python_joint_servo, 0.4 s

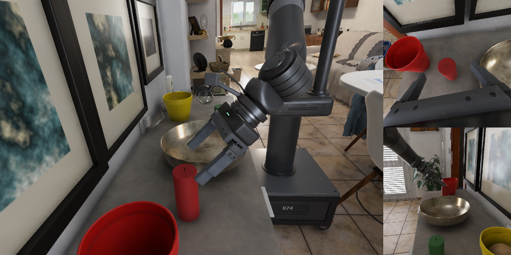R joints -70 61 6 54 119 -55 93, 434 766 885, 72 15 -68, 21 -98 0, 110. Camera 400 1119 1123, 10 -90 -43, -99 -9 -6
arm.servo_j([-1.225, 1.064, 0.112, 0.948, 2.085, -0.956, 1.625])
arm.gripper.move(0.110)

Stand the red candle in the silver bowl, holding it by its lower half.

arm.servo_j([-1.226, 1.079, 0.109, 0.949, 2.076, -0.945, 1.639])
arm.gripper.move(0.082)
